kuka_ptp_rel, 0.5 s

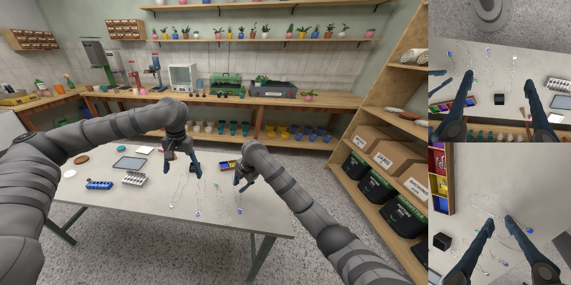R joints 51 10 -47 89 90 -132 -35, 578 -15 62, 16 12 -98, -68 -70 -20, 26. L joints 91 49 -81 112 137 -123 105, 481 218 210, 0 0 -100, 0 100 0, 124. Camera 107 17 625, 81 16 -56, 19 -98 0

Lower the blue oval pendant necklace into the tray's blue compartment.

R: PTP_REL {A1 3.27, A2 3.45, A3 -10.65, A4 7.01, A5 13.08, A6 -4.56, A7 34.97}
